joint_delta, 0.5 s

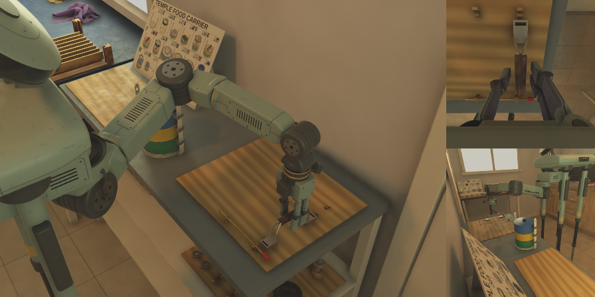R joints -27 105 91 105 75 84 -78, 661 -220 855, 0 -1 -100, 0 -100 1, 38. Torso joints 613. Base. Camera 36 -776 1742, 46 63 -63, 80 -59 0

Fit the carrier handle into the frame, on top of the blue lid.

R499500500500500500500474
